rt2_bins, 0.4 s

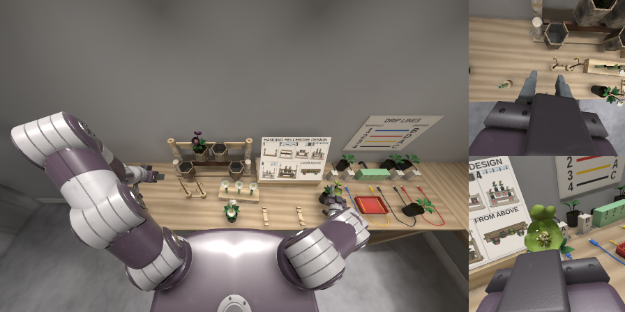R 452 -600 951, 95 -31 -1, -31 -95 -3, 9. L 409 374 1152, 49 -8 -87, -16 -99 0, 40. Base. Head 0 52. Camera 17 -1 1808, 62 0 -79, 0 -100 0

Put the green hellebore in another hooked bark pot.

0 130 137 159 128 128 128 254 128 128 128 128 128 128 147 128 128 128 128 128
